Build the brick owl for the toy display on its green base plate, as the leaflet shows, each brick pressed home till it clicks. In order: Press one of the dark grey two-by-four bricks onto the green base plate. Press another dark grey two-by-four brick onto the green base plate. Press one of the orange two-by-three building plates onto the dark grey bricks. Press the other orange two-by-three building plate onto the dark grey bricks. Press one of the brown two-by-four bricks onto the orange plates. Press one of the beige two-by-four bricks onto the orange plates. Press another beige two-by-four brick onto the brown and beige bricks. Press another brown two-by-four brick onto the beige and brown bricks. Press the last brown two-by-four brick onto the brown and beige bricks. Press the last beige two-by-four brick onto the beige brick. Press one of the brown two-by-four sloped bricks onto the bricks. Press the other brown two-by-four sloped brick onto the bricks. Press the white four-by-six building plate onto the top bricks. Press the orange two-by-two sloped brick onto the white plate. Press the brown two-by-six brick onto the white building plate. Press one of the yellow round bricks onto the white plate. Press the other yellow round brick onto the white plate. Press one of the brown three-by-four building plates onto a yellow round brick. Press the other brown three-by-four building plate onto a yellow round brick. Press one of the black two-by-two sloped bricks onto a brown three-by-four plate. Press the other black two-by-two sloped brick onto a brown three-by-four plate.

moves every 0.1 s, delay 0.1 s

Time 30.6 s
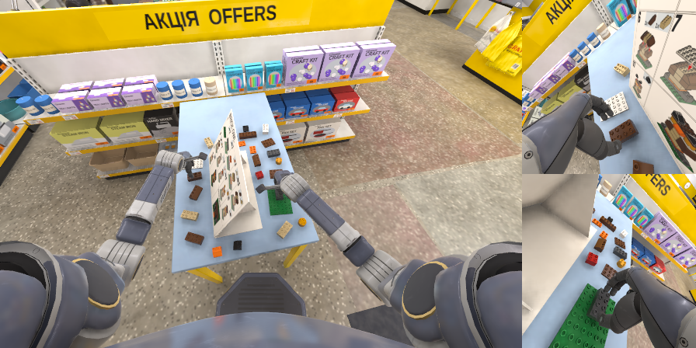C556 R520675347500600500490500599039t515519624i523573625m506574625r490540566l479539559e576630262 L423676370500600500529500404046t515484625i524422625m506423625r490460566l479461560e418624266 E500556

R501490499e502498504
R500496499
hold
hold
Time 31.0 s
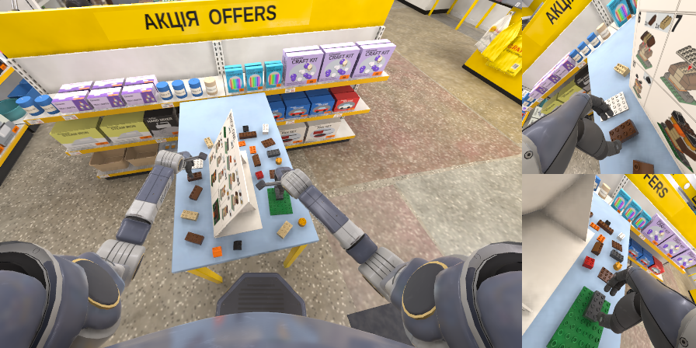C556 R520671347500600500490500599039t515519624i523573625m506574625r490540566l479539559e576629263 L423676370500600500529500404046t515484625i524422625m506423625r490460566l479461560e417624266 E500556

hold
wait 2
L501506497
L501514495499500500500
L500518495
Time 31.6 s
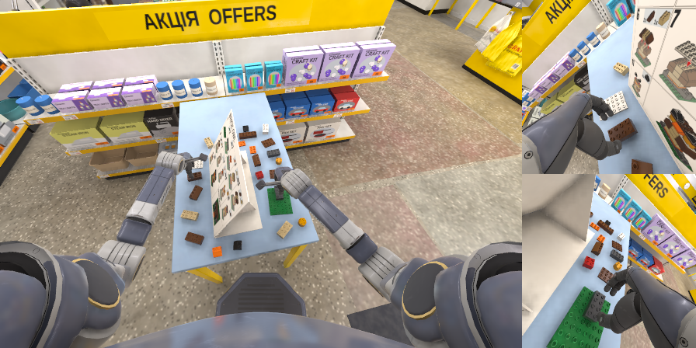C556 R520671347500600500490500599039t515519624i523573625m506574625r490540566l479539559e576629263 L423679369500600500529500404046t515484625i524422625m506423625r490460566l479461560e418624266 E500556

L500518497
L501515498
L501510499t500495500i500504500m501504500
L500505499t500494500i500505500m501505500
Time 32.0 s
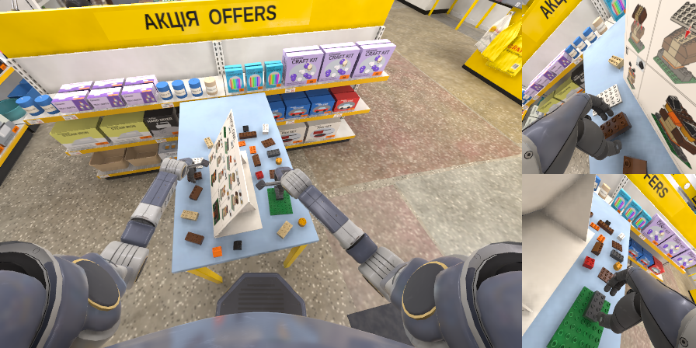C556 R520671347500600500490500599039t515519624i523573625m506574625r490540566l479539559e576629263 L423686368500600499529499404045t515483625i524423625m506423625r490460566l479461560e420625266 E500556

Lt500494500i500505500m500505500
Lt500495500i500505500m500505500
Lt500495500i500505500m500505500
Lt500495500i500505500m500505500
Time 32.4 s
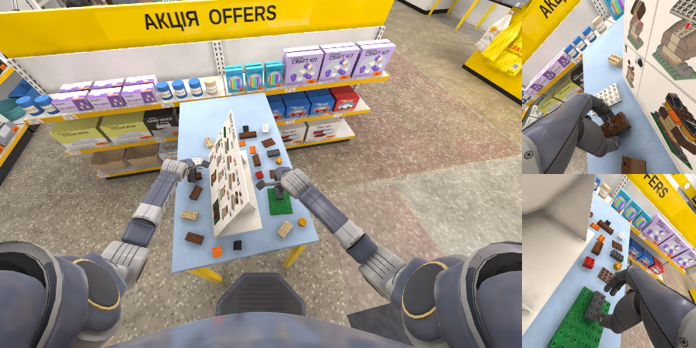C556 R520671347500600500490500599039t515519624i523573625m506574625r490540566l479539559e576629263 L423686369500600499529499404031t515476625i524430625m506430625r490460566l479461560e420625266 E500556

L501499499t500494500i500505500m500505500
Lt500493498i500503499m500503499
Lt502479493i499509497m499509496r500500498l500500498
Ri500501500 Lt504466487i498515495m499515494r500500497l500500497
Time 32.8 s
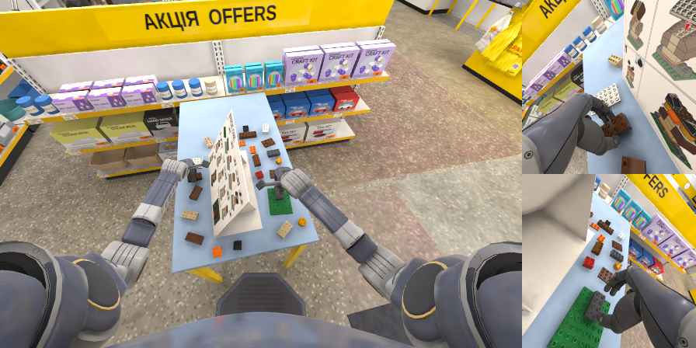C556 R520671347500600500490500599039t515519624i523573625m506574625r490540566l479539559e576629263 L423686369500600499529499404027t515474625i524432625m506432625r490460566l479461559e420625266 E500556

Rt500497501i500505502m500496498 Lt504464485i498518495m499517493l501500497
Rt499487501i497516502m499483488 Li498519494r500500497l501499497
Rt500477500i496525500m499471468 Lm499518493r500500497
Rt500474498i494525497m500476459 Ll500500498
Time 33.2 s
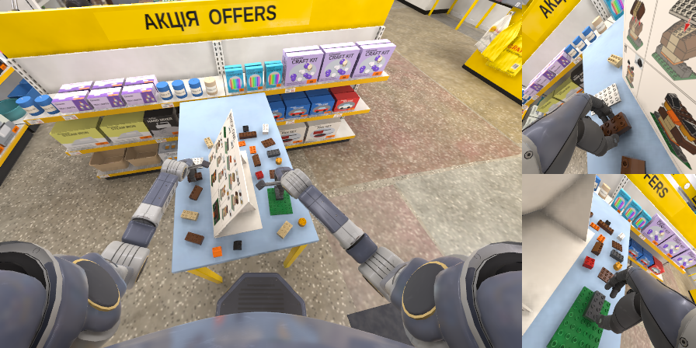C556 R520671347500600500490500599049t515508626i521589627m505555611r490540566l479539559e576629263 L423686369500600499529499404025t515472624i524432625m506432625r490460562l479460555e420625266 E500556

Rt501480498i494516497m501488464 Lr500500497l500500498
hold
Rt500496499i498502499 Lr500499497l500499498
Rm500500498
